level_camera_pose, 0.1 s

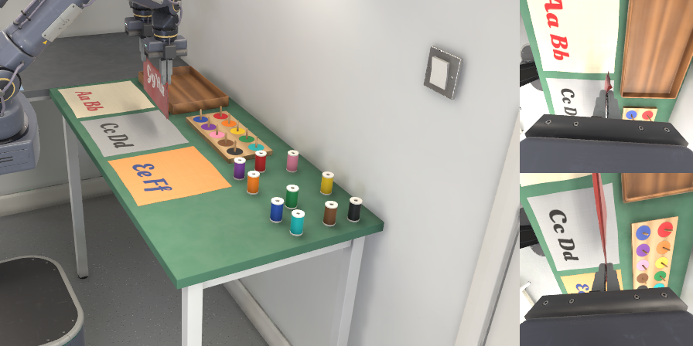R -226 666 1730, 0 100 0, 90 0 43, 2. L -311 665 1912, 0 100 0, 90 0 43, 2. Base. Camera 1617, 3 48 88, 100 -6 0
R443667683500600500590500543002 L422666728500600500590500543002 B500500500

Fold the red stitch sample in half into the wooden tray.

R443666683500600500591500543002 L422666728500600500590500543003 B509547497
